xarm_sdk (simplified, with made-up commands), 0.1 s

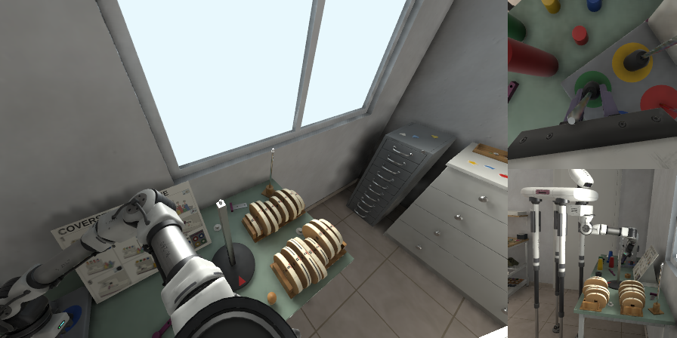R 406 505 797, -37 3 -93, 8 100 0, 28. Base. Head -13 40. Camera 253 -20 1486, 74 -18 -64, -23 -97 0
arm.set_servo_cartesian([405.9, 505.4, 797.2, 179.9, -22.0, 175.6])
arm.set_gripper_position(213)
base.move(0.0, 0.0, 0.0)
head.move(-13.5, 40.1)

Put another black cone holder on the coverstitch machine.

arm.set_servo_cartesian([405.8, 505.5, 797.0, 180.0, -22.0, 175.6])
arm.set_gripper_position(321)
base.move(-0.1, 0.1, 0.0)
